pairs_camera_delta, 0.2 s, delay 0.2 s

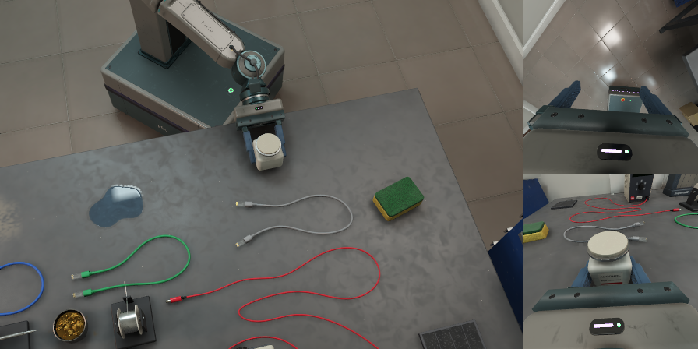R 14 -44 1375, 21 97 -10, -97 20 -13, 60. L 513 -584 1410, -2 45 89, -52 76 -39, 110. Camera 1230, 2 -45 -89

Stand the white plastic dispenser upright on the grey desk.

R: position x=-1 y=+2 z=+3 grip=-4 | L: position x=+0 y=+0 z=+0
